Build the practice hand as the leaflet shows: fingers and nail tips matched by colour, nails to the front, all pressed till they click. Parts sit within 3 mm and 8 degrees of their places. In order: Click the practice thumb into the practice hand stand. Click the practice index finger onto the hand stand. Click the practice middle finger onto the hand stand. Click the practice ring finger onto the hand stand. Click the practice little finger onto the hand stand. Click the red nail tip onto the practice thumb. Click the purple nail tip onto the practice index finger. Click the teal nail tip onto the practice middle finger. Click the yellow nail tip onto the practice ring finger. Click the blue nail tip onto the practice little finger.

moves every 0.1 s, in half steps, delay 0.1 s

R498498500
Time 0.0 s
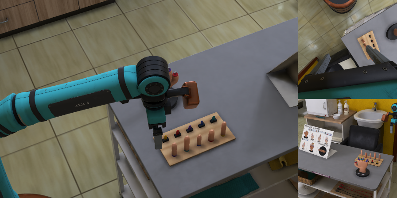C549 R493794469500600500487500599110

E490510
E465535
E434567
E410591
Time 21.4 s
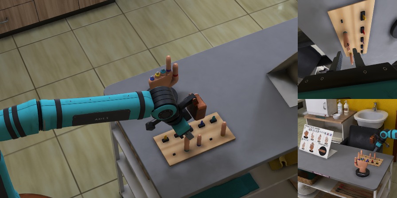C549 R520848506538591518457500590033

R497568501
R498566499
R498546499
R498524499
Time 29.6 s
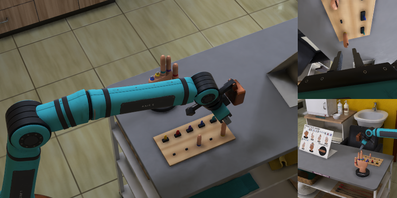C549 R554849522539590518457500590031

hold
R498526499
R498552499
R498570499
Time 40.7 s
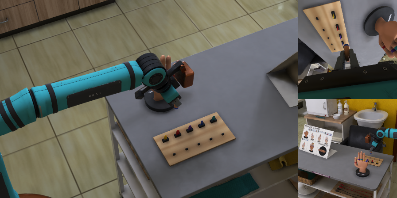C549 R508832534538591519453501588014

R403446589500494500500
R410448595500494500500
R433458605501494503500
R460474613
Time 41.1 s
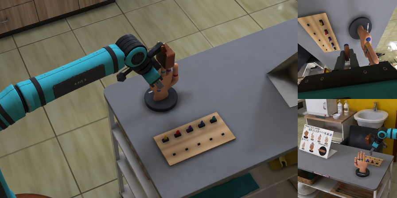C549 R493824548537591520451501587014

R484504597
R497528572
R500528539
hold
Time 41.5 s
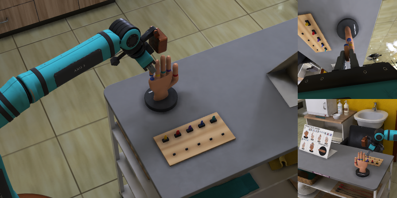C549 R490825563536591521449500586014

R500506504501500498500
hold
hold
hold
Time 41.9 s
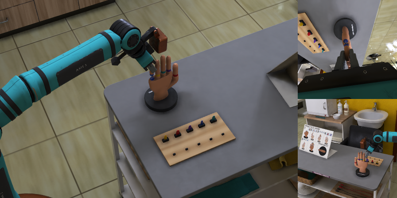C549 R490826564536591521449500586014

hold
R499502497
R499506497
R499510497
R498512496
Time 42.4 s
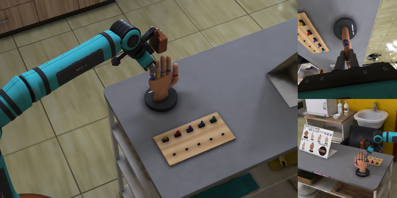C549 R490827564536591521449500586014

R498512496
R498512496
R499512497
R498512499
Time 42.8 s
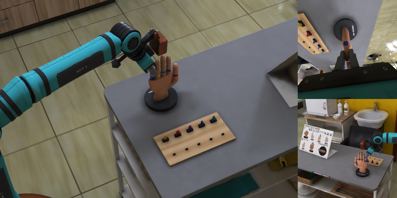C549 R490830564536591521449500586014

R498514499
R498514499
R501514498
R501516498
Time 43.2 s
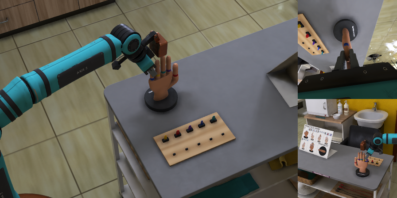C549 R490831564537590522449500586014

R501518498
hold
hold
R500508500
R498500499499500502514
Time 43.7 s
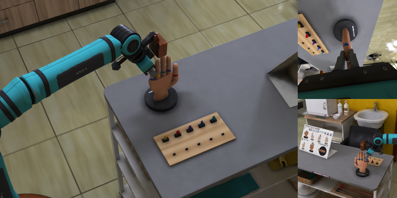C549 R490831564537590522449500586014

R498498499
hold
hold
R496488495
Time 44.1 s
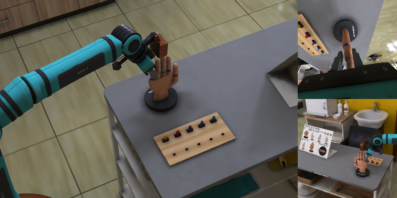C549 R490832564536591521449500586028

R498462496
R499432495
R505402487
R513394473500500500489
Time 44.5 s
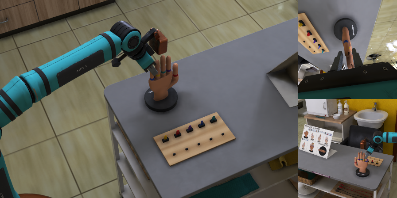C549 R491824564536591521449500586028

R531426444499500502500
R545472415498502503500
R550528402497504505500
R549568401495506509500
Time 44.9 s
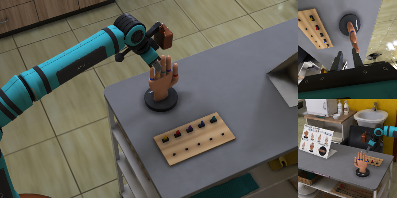C549 R497817553535591521450500587028

R545594406494508510500
R542606409494508510500
R543610410492508510500
R542610409493508510500
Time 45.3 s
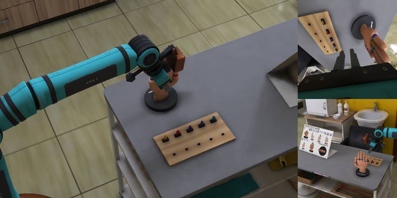C549 R504833539530594517453499588017

R541614413493508510500
R540614417495508511500
R532606431
R524588445
